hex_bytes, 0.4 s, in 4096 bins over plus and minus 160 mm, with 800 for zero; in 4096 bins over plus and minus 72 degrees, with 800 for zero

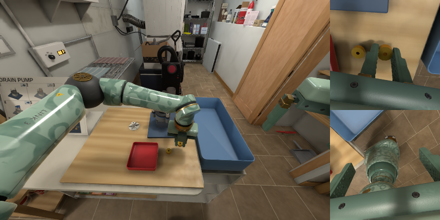R 310 209 155, 0 100 0, 88 0 -47, 110. L 68 437 277, 0 100 0, 99 0 -17, 22. Camera 494, 0 65 76, 100 0 0

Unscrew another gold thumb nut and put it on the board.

80080080080080080000080380195880580781BD6F
